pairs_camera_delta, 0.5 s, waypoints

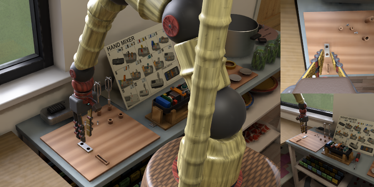R -211 152 1496, -5 83 55, 70 -37 61, 27. Base. Camera 1038, 5 -84 -55

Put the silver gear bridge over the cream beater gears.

position x=-3 y=+43 z=+28 rotation rx=+0.0 ry=+0.4 rz=+0.2 grip=+13 | base forward=+0 left=+0 turn_left=+0.0
